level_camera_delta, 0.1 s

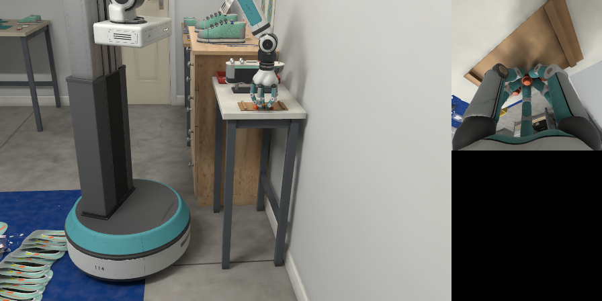R 175 541 1579, 0 100 0, 12 0 -99, 23, tips 0 -20 147, 19 -6 146, 11 16 146, -12 16 147, -19 -6 146. Camera 1379, 1 43 90, 100 -3 0

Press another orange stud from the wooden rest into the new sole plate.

R500501500500500500496t500503500i497502500m499498500r502498500l502501500
